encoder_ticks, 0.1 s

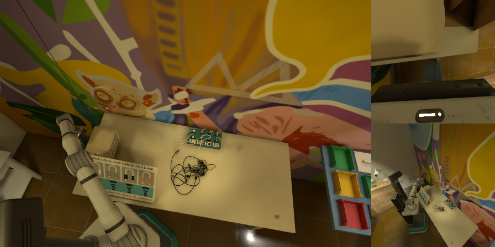R joints -73 61 56 1 81 -49, 243 615 890, -12 -31 -94, -84 -48 26, 0. Torso joints 511. Base. Camera 173 -166 2194, 41 26 -87, 62 -78 6
1218,2747,2688,2063,2974,1492,0,511,0,0,2048

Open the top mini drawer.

1219,2785,2687,2062,2936,1490,0,511,0,0,2048
